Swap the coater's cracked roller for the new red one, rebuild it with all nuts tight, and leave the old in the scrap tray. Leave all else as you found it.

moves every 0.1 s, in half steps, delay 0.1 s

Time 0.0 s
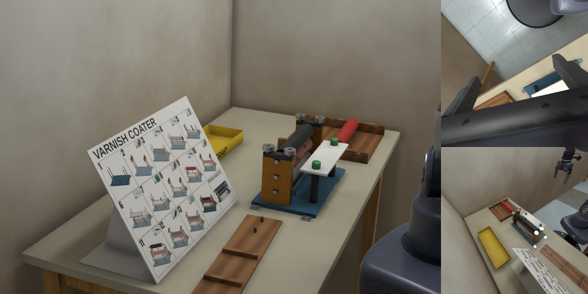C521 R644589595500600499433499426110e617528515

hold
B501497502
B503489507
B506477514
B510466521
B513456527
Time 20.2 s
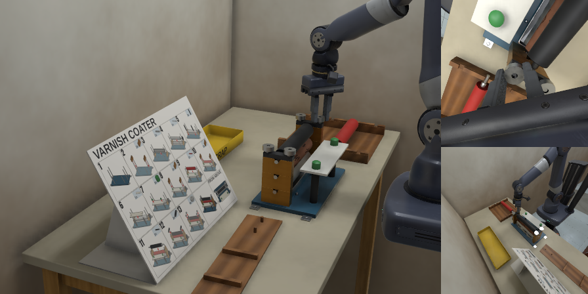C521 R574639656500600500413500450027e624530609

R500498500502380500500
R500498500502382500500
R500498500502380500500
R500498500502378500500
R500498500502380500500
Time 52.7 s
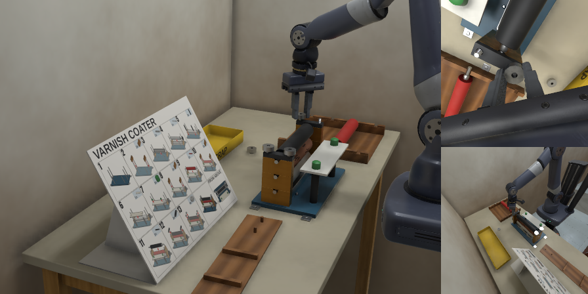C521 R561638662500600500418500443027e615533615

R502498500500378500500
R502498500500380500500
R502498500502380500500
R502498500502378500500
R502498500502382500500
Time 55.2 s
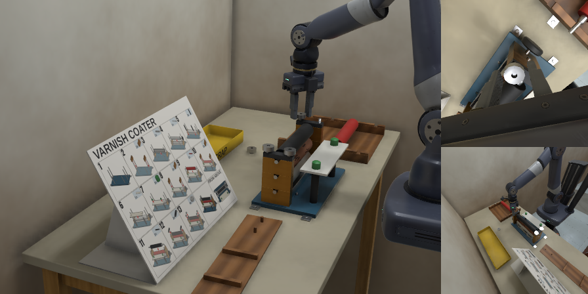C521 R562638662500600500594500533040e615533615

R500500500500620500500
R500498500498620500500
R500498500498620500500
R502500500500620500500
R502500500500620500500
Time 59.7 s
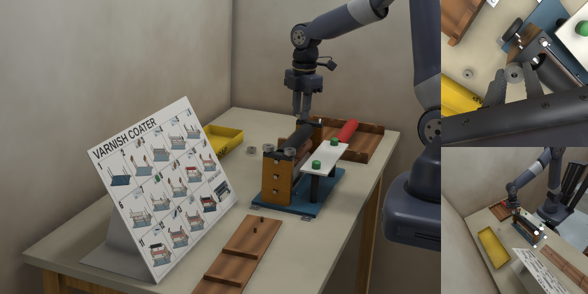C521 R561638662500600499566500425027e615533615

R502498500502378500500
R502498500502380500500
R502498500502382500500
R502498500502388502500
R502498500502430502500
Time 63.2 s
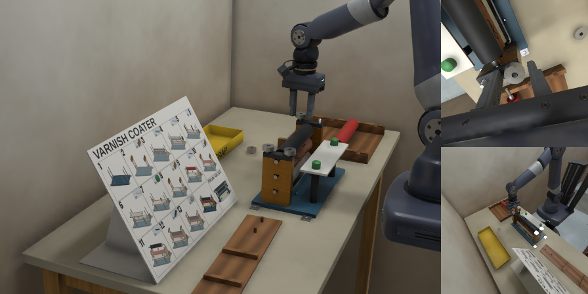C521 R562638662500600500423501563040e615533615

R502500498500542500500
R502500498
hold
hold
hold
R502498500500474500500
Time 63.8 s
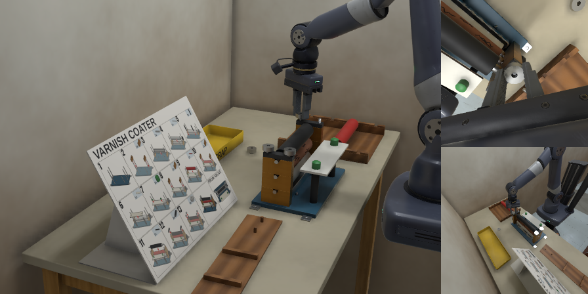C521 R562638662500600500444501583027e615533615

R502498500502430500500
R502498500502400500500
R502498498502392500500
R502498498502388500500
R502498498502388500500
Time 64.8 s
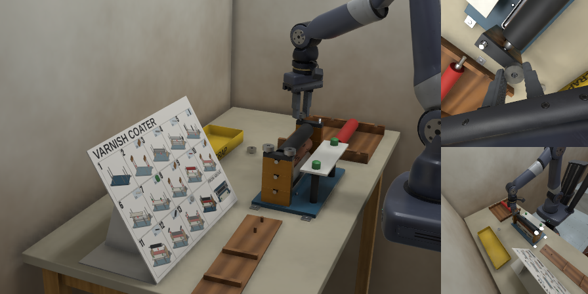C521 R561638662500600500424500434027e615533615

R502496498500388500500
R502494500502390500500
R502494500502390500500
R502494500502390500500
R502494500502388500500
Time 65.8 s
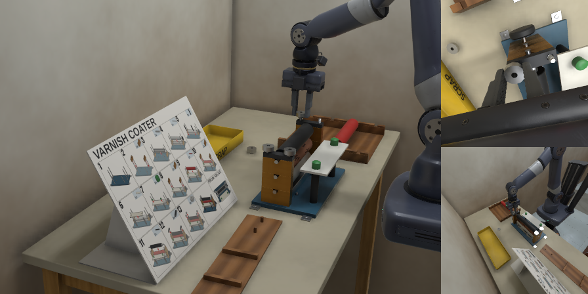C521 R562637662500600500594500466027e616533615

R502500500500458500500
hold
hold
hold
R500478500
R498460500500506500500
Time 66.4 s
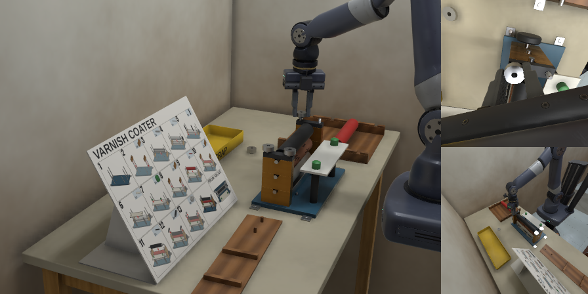C521 R562637662500600500600500506027e616533615

R487454504500532500500
R470460511498564500500
R437472519498586502500
R410486526500600502500
R396506532500604500500
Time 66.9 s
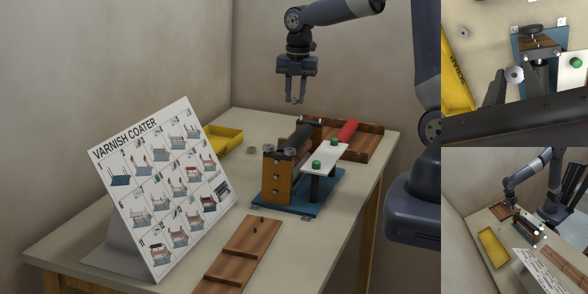C521 R551627665500600500590500456027e610535617

R396522532500606500500
R409552528500608502500
R427578521500608502500
R448598517500606502500
R463610511500604502500
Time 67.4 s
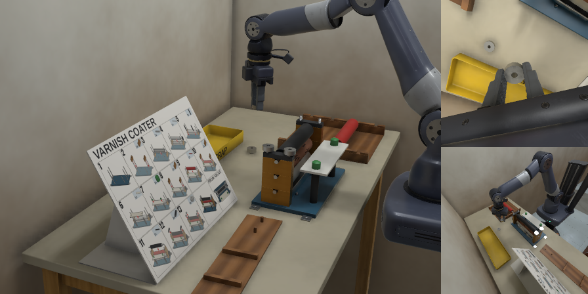C521 R529637672501600500521500402027e593547626

R479614506500604502500
R487614504500606502500
R496596501500596500500
R500574500500580500500
R502552500500548502500
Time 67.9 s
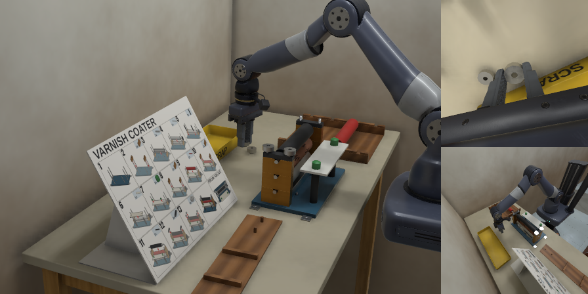C521 R523667674501600500433500426027e581562634

R502542500
R502522500
R502506500500500500517
hold
hold
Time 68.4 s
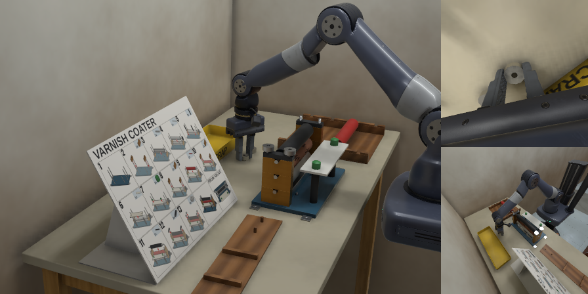C521 R523676674500600500419500442028e578566635

hold
hold
hold
R502466498
R502432498500500500516
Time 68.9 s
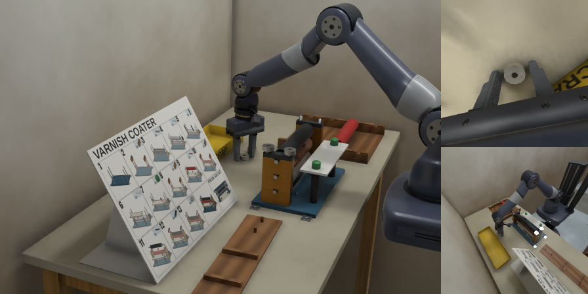C521 R523676674500600499419500442044e578566636

R503404496500508500500
R503388493500518500500
R507378483500530500500
R509378473500538500500
R514382456500546500500
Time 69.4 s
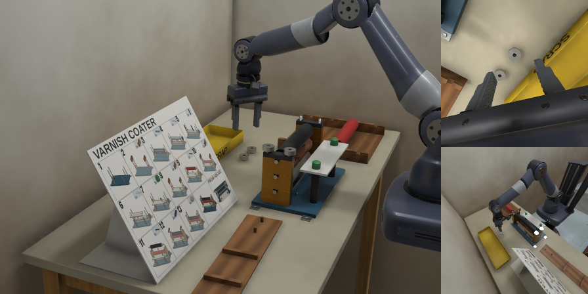C521 R523648671500600500410500456060e586554629

R520394435498550500500
R527424411498550500500
R532458396498550500500
R536482383498550500500
R538494375498552500500
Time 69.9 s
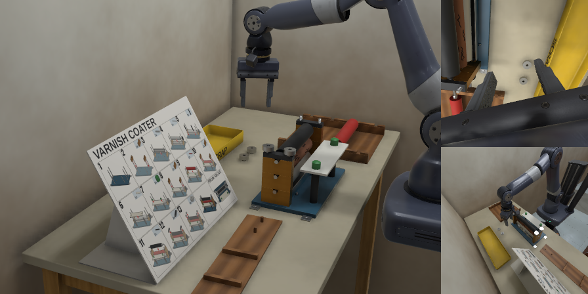C521 R530627646500600500400500506060e602537612

R538500373500552500500
R538500375498550500500
R538498375498550500500
R538500375498552500500
R537500379498550500500
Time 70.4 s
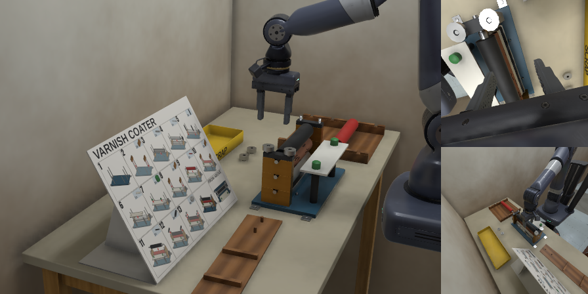C521 R539627615500600501412499547060e613532600

R532502394498544500500
R523508421498534500500
R514516448498524500500
R506512477498512500500
hold
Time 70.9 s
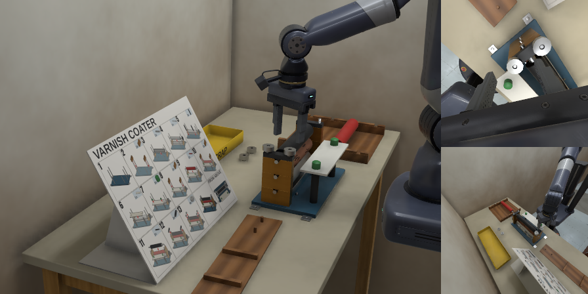C521 R545629593500600501431500573060e620529594

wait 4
R502500502
hold
R502500502
hold
hold
R506522509500500500484
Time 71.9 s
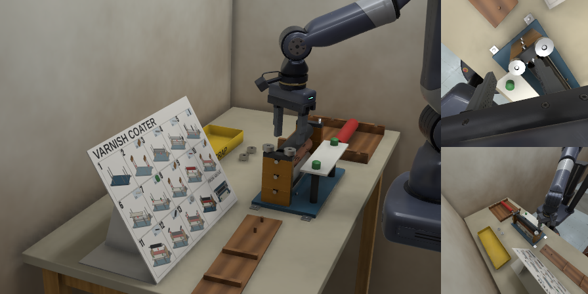C521 R545629593500600500432500573060e620530594

R510544514
R508548512
R503538505
R502522500
hold
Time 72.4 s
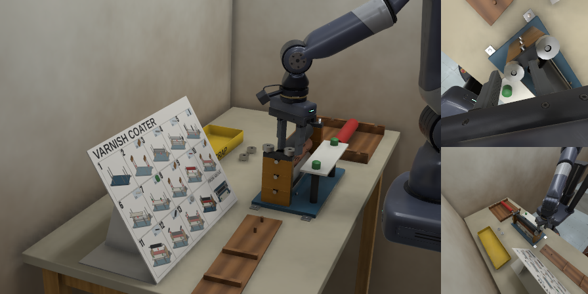C521 R547639595500600500432500573044e615531594

hold
hold
R500498502500500500460
R500500502500500500460
R502500500500500500460
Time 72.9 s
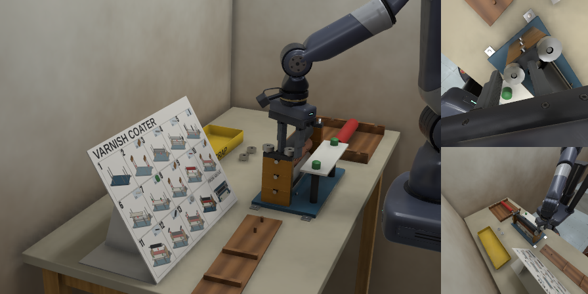C521 R547639595500600500431500573037e615531594

hold
hold
hold
R502498502500474500500
R502498502500428500500
R502498502500394500500
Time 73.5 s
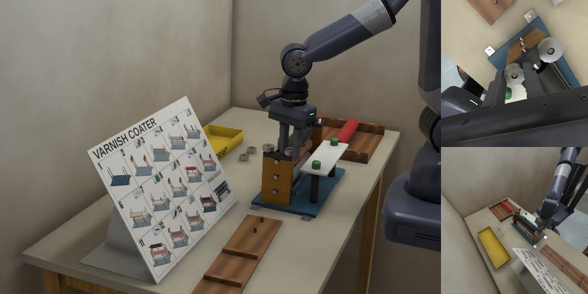C521 R547640595500600500426500568027e615531594

R502498502500384502500
R502498502500384502500
R502498502502382502500
R500498502502382502500
R500498502502384502500
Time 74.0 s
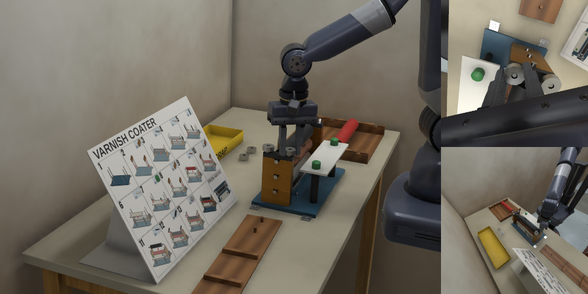C521 R547639595501600500405500470027e615531594

R500498502502382502500
R500498502502382502500
R500498502502384502500
R500498502500384502500
R500498502500382502500
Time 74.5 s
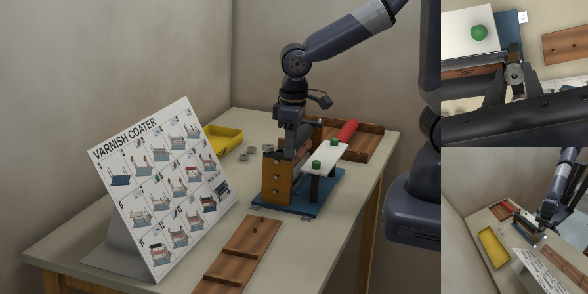C521 R547639595501600500482500402027e615531594

R500498502500382502500
R500498502500384502500
R500498502500384502500
R500498502500384502500
R500498502500384502500
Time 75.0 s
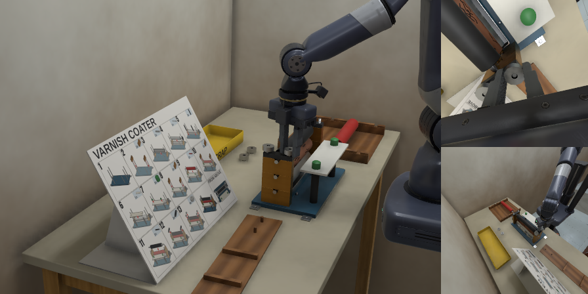C521 R547639595501600500580499440027e615531594

R500498502500382502500
R500498502500382502500
R500498502500384502500
R500498502500382502500
R500498502500382502500
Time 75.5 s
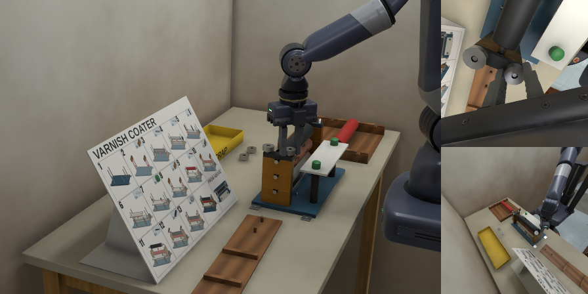C521 R547639595501600500585499552027e615531594

R500498502500384502500
R500498502500410502500
R500498502500454502500
hold
hold
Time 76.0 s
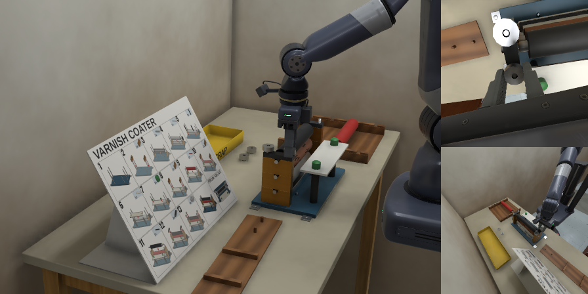C521 R547639595501600501527499596027e615531594

R500498502500500502513
hold
hold
hold
R502500500498510500500
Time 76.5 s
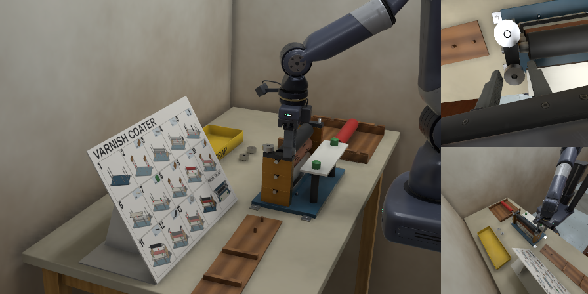C521 R546639595500600501527499596040e615531594

R502500500498550500500
R502500500500594500500
R502498500500616500500
R502498500500622500500
R502500500500622500500
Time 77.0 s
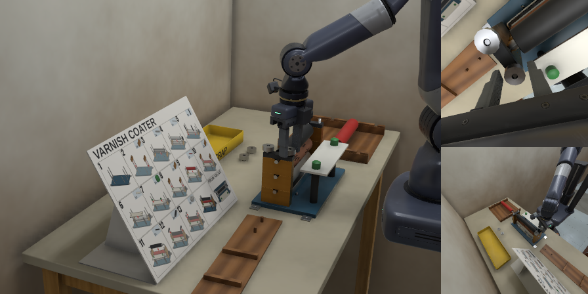C521 R547639595500600500582500557040e615531594

R502500500498620500500
R502498502498620500500
R502498502500622500500
R502500500500622500500
R502500500498618500500
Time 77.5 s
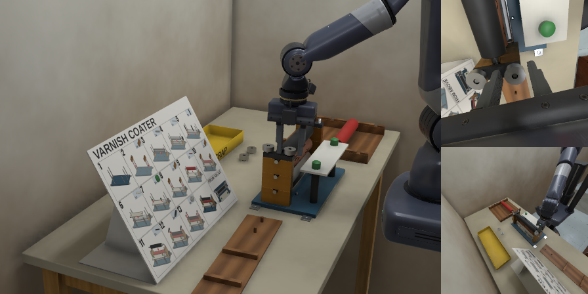C521 R547639595500600500591500460040e615531594

R500498500498620500500
R500498502500620500500
R502500500500620500500
R502500500498618500500
R502498500498622500500
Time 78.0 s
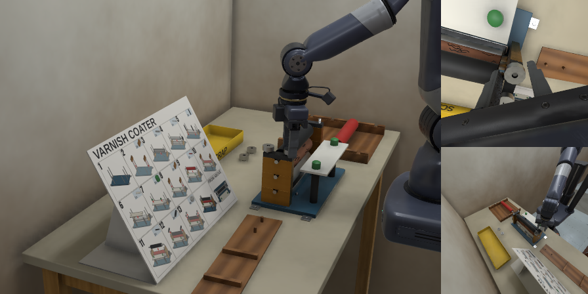C521 R547639595500600500504500400040e615531594

R502498502498620500500
R500500502500622500500
R500500500500618500500
R502500500498620500500
R502498500498620500500
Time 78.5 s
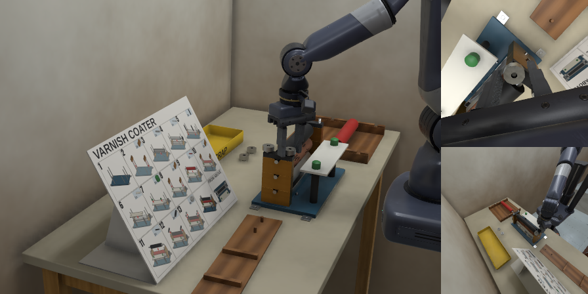C521 R547639595500600500407500464040e615531594

R502498502500620500500
R502500500500620500500
R502500500498620500500
R500498500498612500460
R500498502500570500500
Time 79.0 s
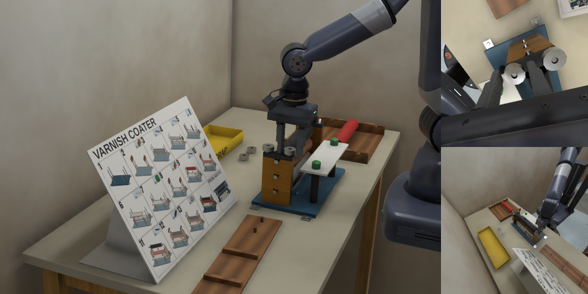C521 R547639595500600500420500560040e615531594

hold
R502500502500504500500
R502500502500492500500
R502500502500450500500
R502500502500404500500
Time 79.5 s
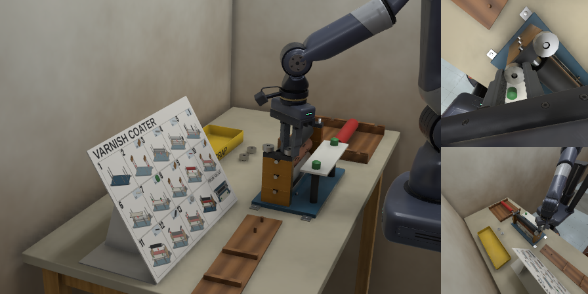C521 R547639595500600500441500580027e615531594

R502500502502382502500
R502500502502380502500
R502500502502382500500
R500500502502380500500
R500500502502378502500
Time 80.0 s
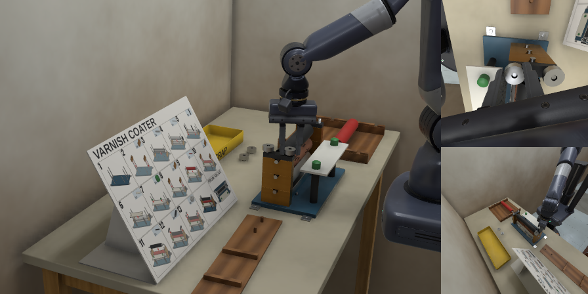C521 R547639595501600500400501493027e615531594

R500500502502378502500
R500500502502380502500
R502500502500380502500
R502500502500380502500
R502500502500380502500
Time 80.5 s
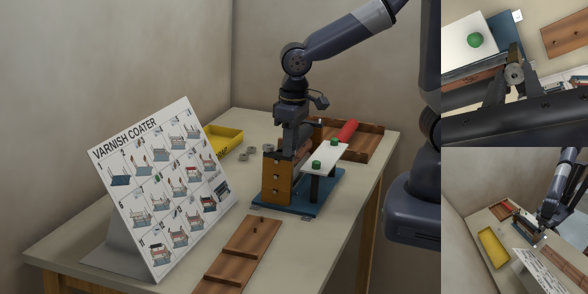C521 R547639595501600500464500407027e615531594

R500500502500380502500
R500500502502380502500
R500500502502380502500
R502500502500380502500
R502500502502378502500
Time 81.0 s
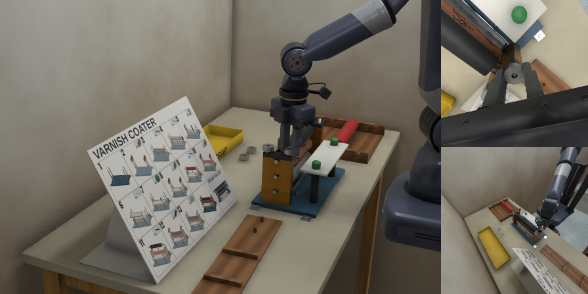C521 R547639595500600500568500427027e615531594

R502500502502380502500
R502500502502380502500
R502500502502378502500
R500500502502378502500
R500500502502378502500
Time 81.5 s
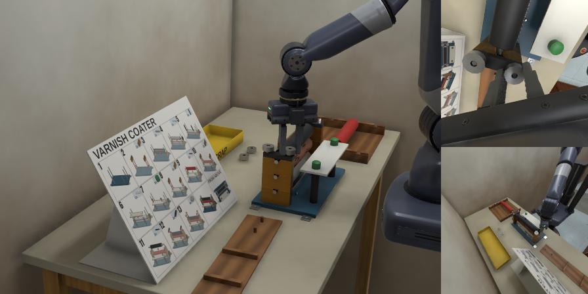C521 R547639595501600500595499530027e615531594

R500500502502380502500
R500500502502386502500
R500500502500430502500
R500500502500474502500
hold
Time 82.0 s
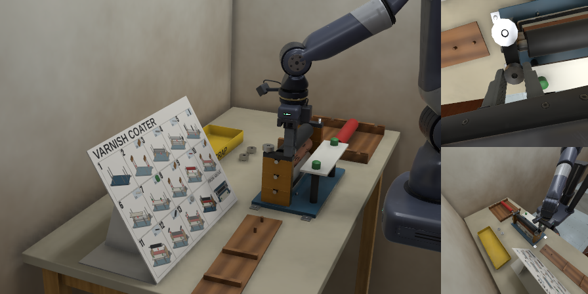C521 R547639595501600500529500596027e615531594

hold
R502500502500502502513
hold
hold
R500498500
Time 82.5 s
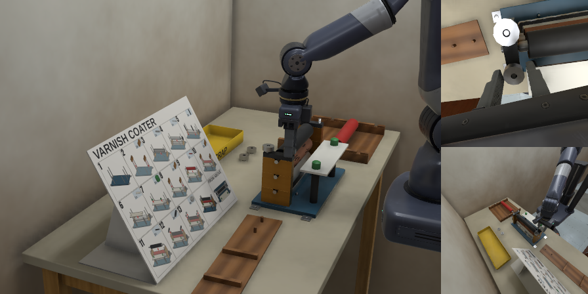C521 R547639595501600500527500596040e615531594

R500498500500508500500
R502500500500550500500
R502500500500594500500
R502498500500616500500
R500498500500620500500
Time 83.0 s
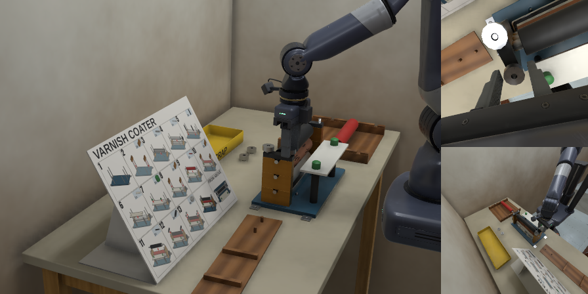C521 R547639595500600500560500580040e615531594

R500500500498620500500
R502500502498620500500
R502500502500618500500
R502498500500618500500
R502498500500618500500
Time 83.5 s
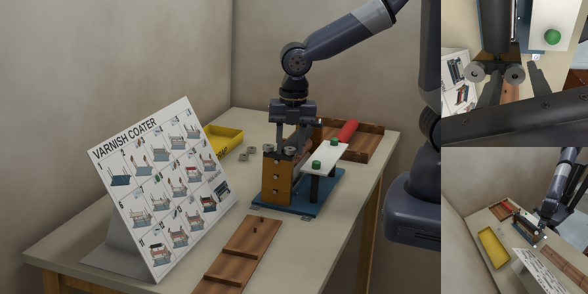C521 R547639595500600500598500481040e615531594

R502500500498620500500
R502500500498620500500
R502500502500622500500
R500498502500620500500
R500498500498620500500
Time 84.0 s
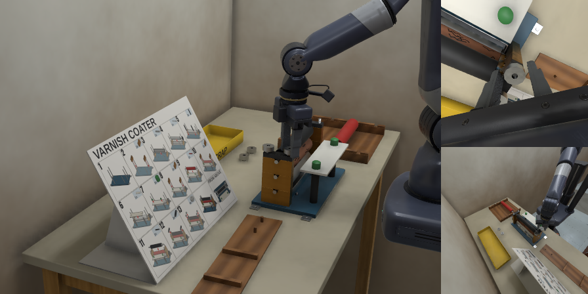C521 R547639595500600500515500401040e616531594

R502498500498620500500
R502500500500618500500
R502500500500620500500
R502500500498620500500
R502498502498620500500
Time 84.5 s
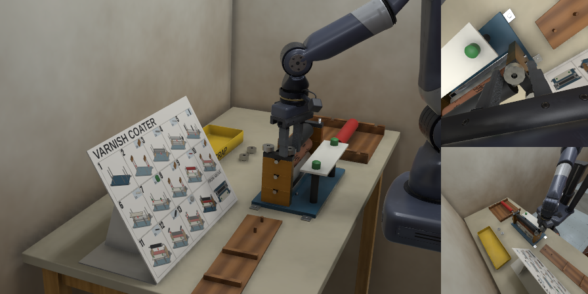C521 R547639595500600500424500435040e615531594

R502498502500620500500
R500500500500622500500
R500500500498622500500
R502500500498620500500
R502498502500610500460
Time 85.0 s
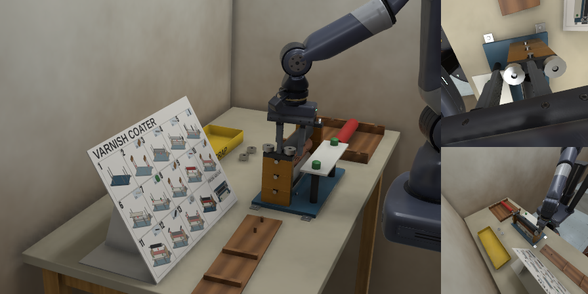C521 R547639595500600500409501541040e615531594

R502498502500570500500
hold
hold
R500500502502492500500
R500500500502450502500
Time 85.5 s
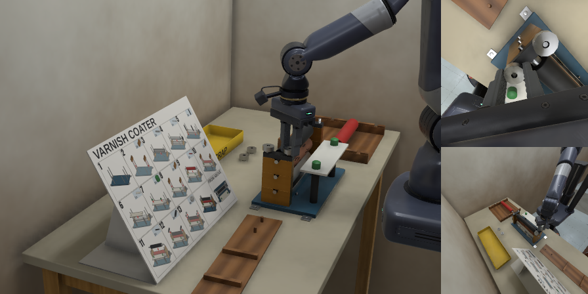C521 R547639595500600500442501582027e615531594

R500500500500404502500
R500500500500384500500
R500500500502380500500
R500500500502380502500
R500500500502380502500
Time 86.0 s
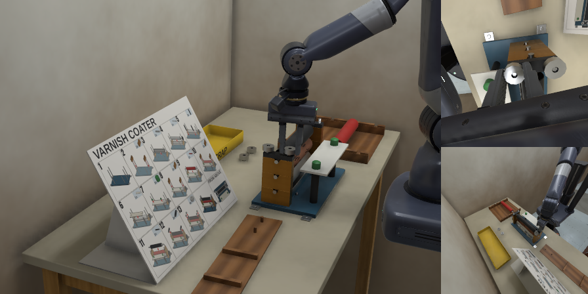C521 R547639595500600500401500515027e615531594

R502500500502380502500
R502500500500380502500
R502500500500380500500
R502500500500378500500
R502500500500378502500
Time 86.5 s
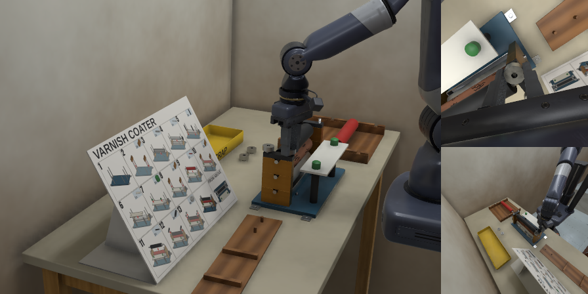C521 R547639595500600500444500417027e615531594

R502500500500380502500
R502500502502380500500
R502500502502380500500
R502500502500378502500
R502500502502378502500
